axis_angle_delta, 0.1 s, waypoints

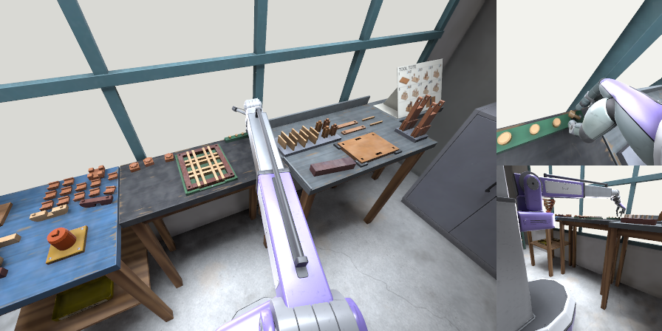R 904 -255 869, 15 15 -98, 72 -69 1, 9, tips 15 28 122, 15 67 123, 7 36 87, -8 32 78, -18 32 71. Base. Camera 33 137 1487, 67 -30 -68, -41 -91 0

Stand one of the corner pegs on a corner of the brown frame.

position: 0.1 0.2 0.2; rotation: -0.71 0.70 0.02 11.9; gripper: 0.8; thumb: 0.0 0.1 0.0; index: 0.0 0.0 0.0; middle: 0.0 0.0 0.0; ring: 0.0 0.0 -0.1; little: 0.1 -0.1 0.0
base: 0.0 0.0 0.0
